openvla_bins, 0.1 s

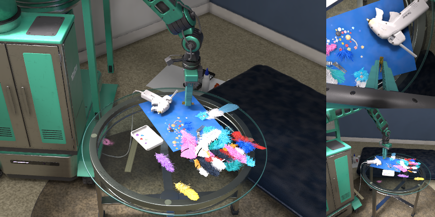R 99 -28 1669, -2 79 62, -3 -62 79, 10. Camera 1048, 2 -78 -62

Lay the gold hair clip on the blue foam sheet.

128 130 131 128 128 128 14
